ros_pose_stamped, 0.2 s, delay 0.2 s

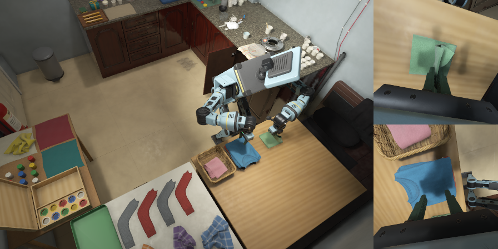R 470 -335 935, -1 0 -100, -100 1 1, 45. L 497 -44 850, 0 17 -99, 1 99 17, 8. Base. Camera 1038 -1097 2361, -49 27 -83, 45 89 3
right_pose: {position: {x: 0.4704, y: -0.3353, z: 0.9354}, orientation: {x: 0.705, y: -0.709, z: -0.002, w: 0.002}}
right_gripper: {position: 0.0451}
left_pose: {position: {x: 0.4971, y: -0.0439, z: 0.8495}, orientation: {x: -0.003, y: -0.996, z: -0.084, w: 0.000}}
left_gripper: {position: 0.0083}
base: {forward: 0.0000, left: 0.0000, turn_left: 0.000}

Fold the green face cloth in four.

right_pose: {position: {x: 0.4712, y: -0.3473, z: 0.9357}, orientation: {x: 0.705, y: -0.709, z: -0.002, w: -0.003}}
left_pose: {position: {x: 0.4969, y: -0.0711, z: 0.8270}, orientation: {x: -0.003, y: -0.995, z: -0.098, w: 0.000}}
left_gripper: {position: 0.0085}
